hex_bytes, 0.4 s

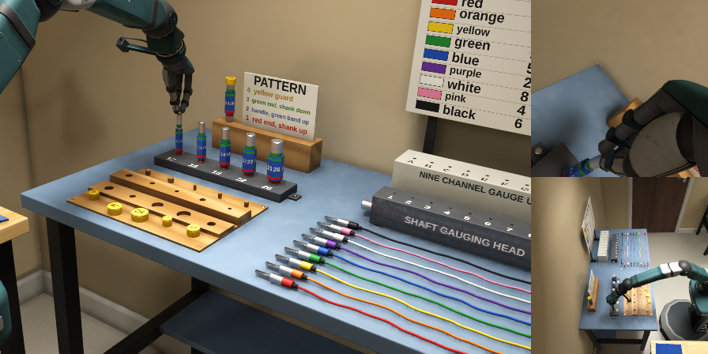R -177 370 1294, 0 100 0, 35 0 94, 0, tips 15 41 124, 24 51 126, 7 51 126. Base. Camera 505, 2 38 92, 100 -5 0

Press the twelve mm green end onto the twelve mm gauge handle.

7FD832894800800800FFF8078507E27EF7C67F07F77CF7E5800800800
